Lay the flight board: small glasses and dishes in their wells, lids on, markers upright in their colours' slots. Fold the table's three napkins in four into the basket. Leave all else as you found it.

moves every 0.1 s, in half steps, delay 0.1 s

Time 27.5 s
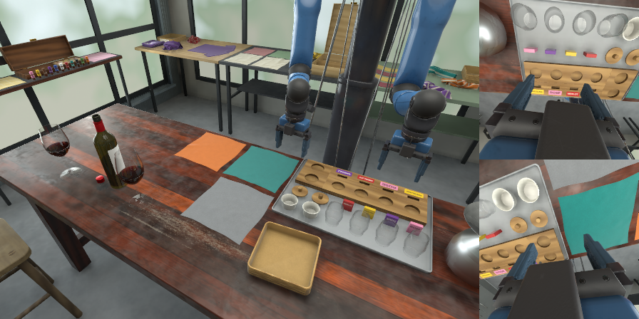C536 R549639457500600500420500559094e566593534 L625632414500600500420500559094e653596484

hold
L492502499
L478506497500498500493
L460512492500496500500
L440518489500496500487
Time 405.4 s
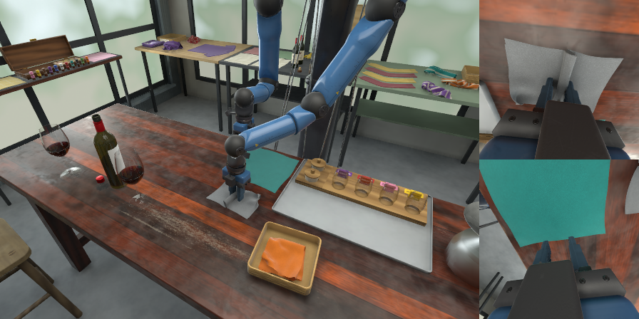C536 R506662498500600500448500415038e537617571 L498679438500600500419500559026e568600470

hold
hold
hold
L500510500500500500494
hold
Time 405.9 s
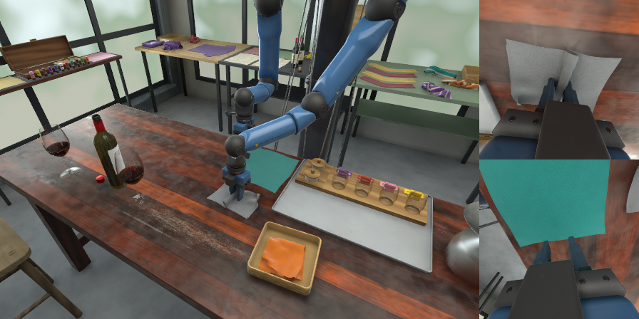C536 R506662498500600500448500415038e537617571 L498679438500600500419500559016e568600470

hold
hold
L503510500500500500494
hold
L501508502
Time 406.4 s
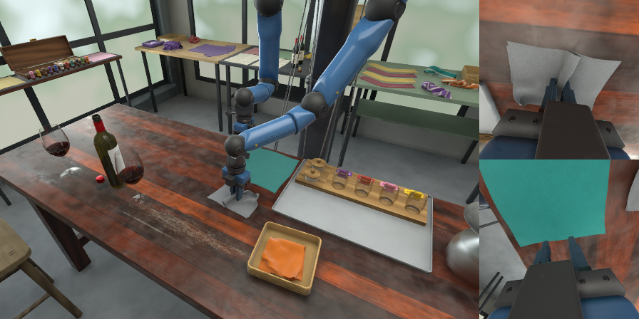C536 R506662498500600500448500415038e537617571 L498679437500600499419500559014e568600470

hold
L500510500500500500493
hold
hold
hold
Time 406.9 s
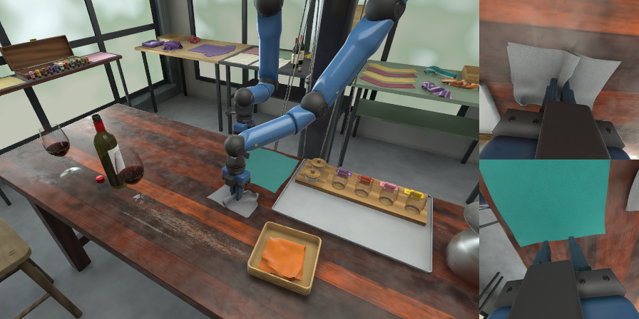C536 R506662498500600500448500415038e537617571 L498679437500600499419500559012e568600470

L503508500500500500494
hold
L500510500
hold
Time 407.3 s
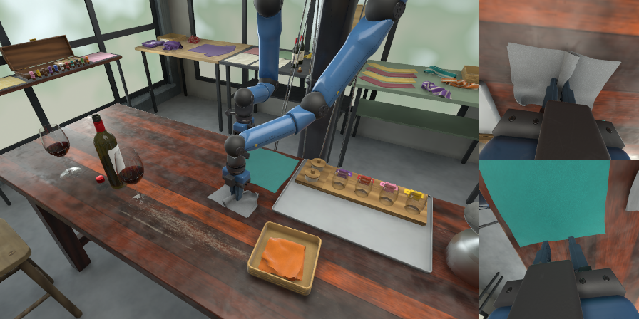C536 R506662498500600500448500415038e537617571 L498679437500600499419500559012e568600470

hold
L503508500
hold
hold
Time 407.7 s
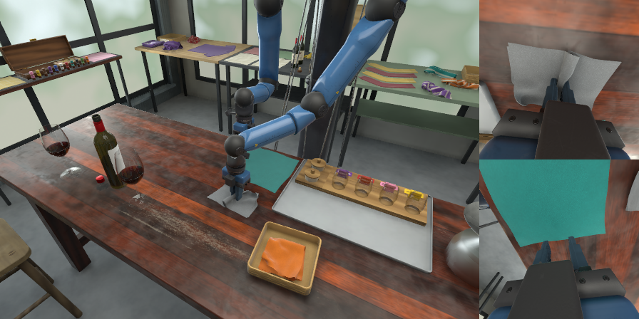C536 R506662498500600500448500415038e537617571 L498679437500600499419500559012e568600470

L503510500
hold
hold
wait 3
L500502500
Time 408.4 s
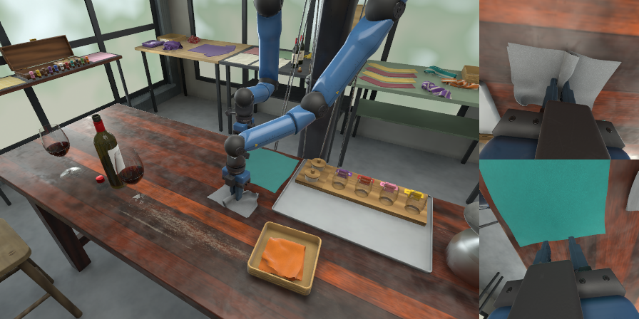C536 R506662498500600500448500415038e537617571 L498679437500600499419500559012e568600470

L502502499
L502498499
L503494500
L503492500
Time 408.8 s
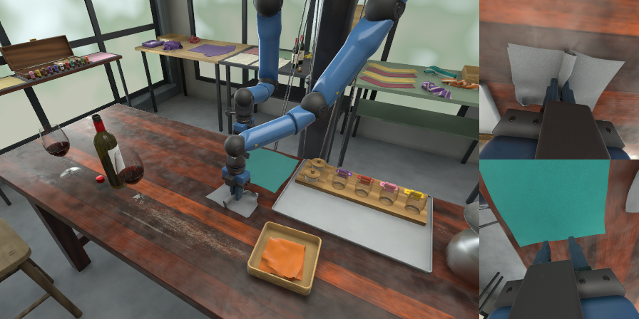C536 R506662498500600500448500415038e537617571 L498679437500600499419500559011e569600470

L501488502
L500482500
L500478500
L499474498
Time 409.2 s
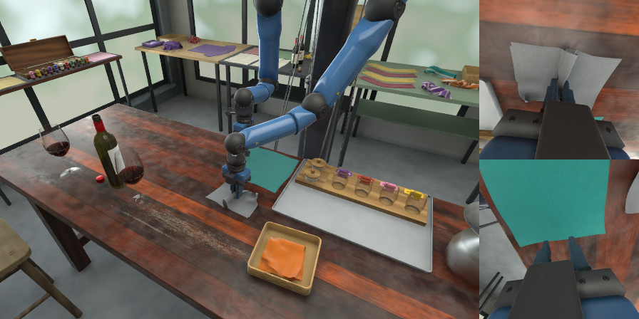C536 R506662498500600500448500415038e537617571 L498676437500600499419500559011e570601471

L500472500
L500474500
L500474500
L501476502
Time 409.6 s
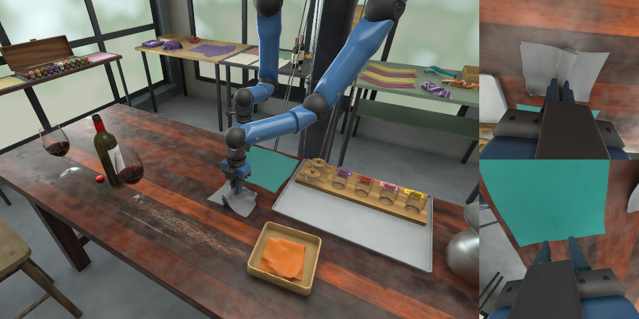C536 R506662498500600500448500415038e537617571 L498670437500600499419500559011e570602471

L501480502
L500488500
hold
hold
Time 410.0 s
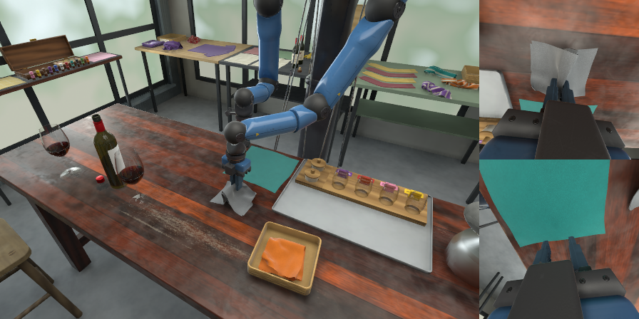C536 R506662498500600500448500415038e537617571 L498666437500600499419500559011e571602472

hold
L500488500500502500500
L502474499500504500500
L502464499500504500500
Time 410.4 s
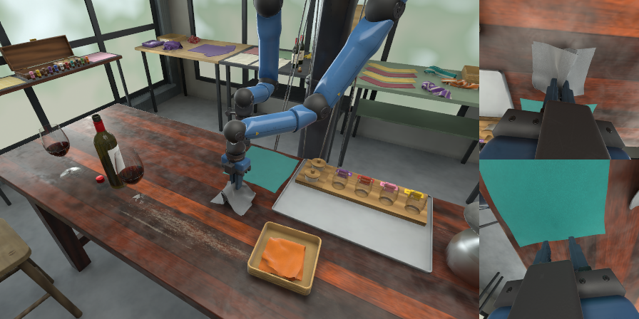C536 R506662498500600500448500415038e537617571 L498664437500600499420500560011e571602471

L500460497502504499500
L500458497502504499500
L501458494500506500500
L502460486498508501500
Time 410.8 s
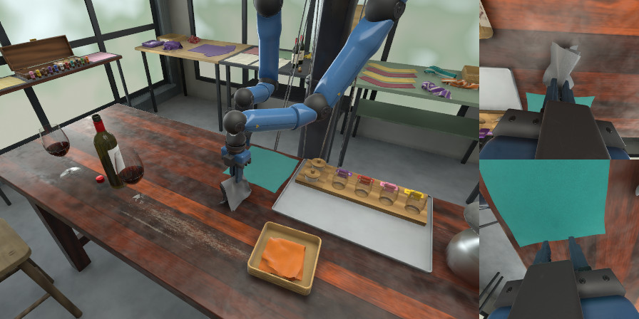C536 R506662498500600500448500415038e537617571 L499655437500600500422500563011e571602471

L503464478497510500500
L505470466494518499500
L507478455490526500500
L510484446489528498500
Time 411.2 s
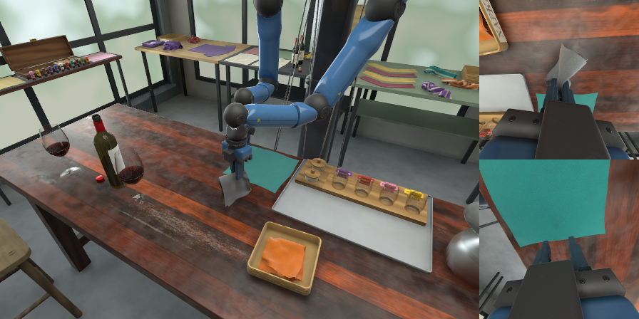C536 R506662498500600500448500415038e537617571 L499648431499600496430502571011e570601469

L511488440489528498500
L511488440487528499500
L509488438487528499500
L508488440488528501500
